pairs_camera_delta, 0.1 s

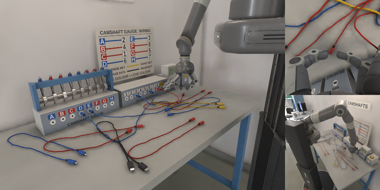R 254 -35 1175, 4 95 32, -99 7 -8, 20, tips 0 -23 158, 30 125 157, 0 21 160, -30 123 159. Base. Camera 1255, -4 -94 -33

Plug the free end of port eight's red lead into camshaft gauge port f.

position x=-4 y=+23 z=+0 rotation rx=+0.5 ry=+0.4 rz=-0.1 grip=-1 thumb thumb_x=+0 thumb_y=+0 thumb_z=+0 index index_x=+0 index_y=+0 index_z=+0 middle middle_x=+0 middle_y=+0 middle_z=+0 ring ring_x=+0 ring_y=+2 ring_z=-2 | base forward=+0 left=+0 turn_left=+0.0
